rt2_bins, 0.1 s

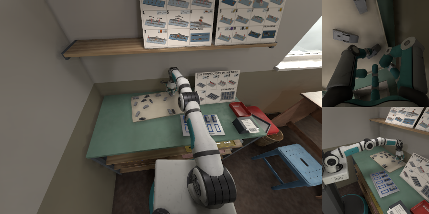R 849 91 58, 17 -1 -99, 49 -87 9, 37, tips 0 -26 147, 25 -8 108, 16 22 147, -16 21 147, -25 -9 108. Base. Camera 21 188 794, 64 1 -77, 1 -100 0

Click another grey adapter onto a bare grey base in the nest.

0 128 128 126 128 128 128 195 128 128 128 128 128 128 128 128 128 128 128 128 128 128 128 128 128 128
